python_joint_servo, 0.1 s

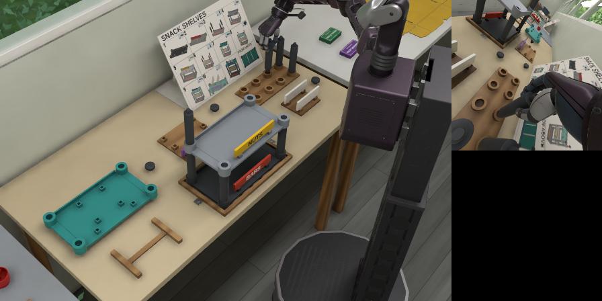R joints 99 68 -124 56 -33 67 88, 475 -448 145, 0 0 -100, 49 87 0, 21, tips 13 22 104, 20 55 105, 5 55 105, -8 34 49, -18 33 44. Torso joints 686. Base. Camera 29 1295 1405, 23 -66 -71, -94 -34 1
arm.servo_j([1.721, 1.194, -2.156, 0.977, -0.575, 1.176, 1.539])
arm.gripper.move(0.021)
arm.move_thumb(0.013, 0.022, 0.104)
arm.move_index(0.020, 0.055, 0.105)
arm.move_middle(0.005, 0.055, 0.105)
arm.move_ring(-0.008, 0.034, 0.049)
arm.move_little(-0.018, 0.033, 0.044)
torso.move(0.686)
base.move(0.000, 0.000, 0.000)

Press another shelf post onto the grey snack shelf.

arm.servo_j([1.728, 1.191, -2.156, 0.983, -0.579, 1.174, 1.549])
arm.gripper.move(0.006)
arm.move_thumb(0.014, 0.036, 0.100)
arm.move_index(0.019, 0.048, 0.103)
arm.move_middle(0.005, 0.048, 0.103)
arm.move_ring(-0.008, 0.034, 0.047)
arm.move_little(-0.018, 0.034, 0.044)
